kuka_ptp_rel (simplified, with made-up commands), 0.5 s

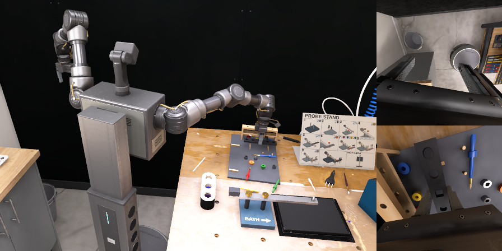R joints 95 23 131 43 61 34 95, 596 -582 66, 0 0 -100, -98 -22 0, 35. L joints 159 10 118 116 19 44 132, 308 576 344, 0 0 -100, 0 -100 0, 110. Torso joints 780. Base. Camera -1000 -755 1083, 79 32 -51, 39 -92 2

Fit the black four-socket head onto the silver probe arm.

R: PTP_REL {A1 2.71, A2 -0.37, A3 -3.70, A4 6.27, A5 0.83, A6 -2.66, A7 -0.68}
R: GRIP(29.4)
L: PTP_REL {A1 0.06, A2 0.04, A3 -0.11, A4 0.05, A5 0.00, A6 -0.04, A7 -0.13}
